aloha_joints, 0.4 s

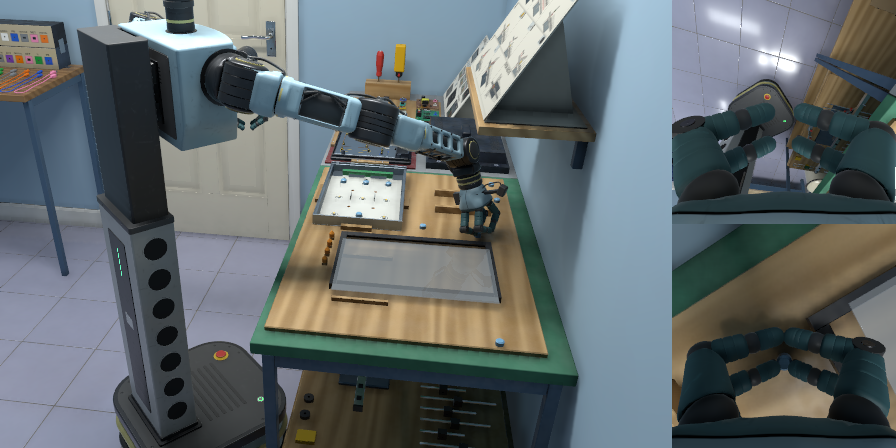R joints 72 43 -100 46 -111 62 0, 584 -499 24, 11 -39 -91, -96 -26 0, 0, tips 19 -7 109, 19 8 108, -19 12 109, -19 -11 109. L joints 81 77 -98 125 -102 78 19, 373 289 113, 0 0 -100, 86 -51 0, 15, tips 19 16 109, 19 -15 109, -19 -15 109, -19 16 109. Torso joints 734. Base. Camera -547 -1335 777, 54 69 -47, 79 -61 2
[1.409, 1.345, -1.704, 2.189, -1.775, 1.355, 0.329, 0.13, 0.019, 0.016, 0.109, 0.019, -0.015, 0.109, -0.019, -0.015, 0.109, -0.019, 0.016, 0.109, 1.265, 0.742, -1.747, 0.806, -1.935, 1.088, 0.006, 0.00, 0.019, -0.007, 0.109, 0.019, 0.008, 0.108, -0.019, 0.012, 0.109, -0.019, -0.011, 0.109, 0.734, 0.000, 0.000, 0.000]

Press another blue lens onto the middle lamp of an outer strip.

[1.409, 1.346, -1.703, 2.189, -1.774, 1.355, 0.328, 0.13, 0.019, 0.016, 0.109, 0.019, -0.015, 0.109, -0.019, -0.016, 0.109, -0.019, 0.016, 0.109, 1.380, 0.867, -1.765, 1.201, -2.010, 1.232, 0.128, 0.00, 0.019, -0.006, 0.107, 0.019, 0.005, 0.106, -0.019, 0.008, 0.106, -0.019, -0.007, 0.106, 0.734, 0.000, 0.000, 0.000]
